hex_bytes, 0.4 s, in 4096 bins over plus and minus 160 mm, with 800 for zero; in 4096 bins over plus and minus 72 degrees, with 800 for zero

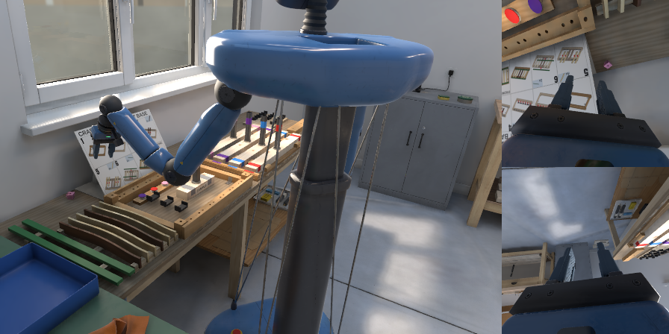R 498 588 1671, 19 81 55, -94 0 33, 44. L -516 593 1340, -29 92 26, -82 -9 -57, 44. Base. Camera 790, 3 41 91, 100 -7 0

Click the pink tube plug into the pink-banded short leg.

800800800800800800892800800800800800800878684AB87BB
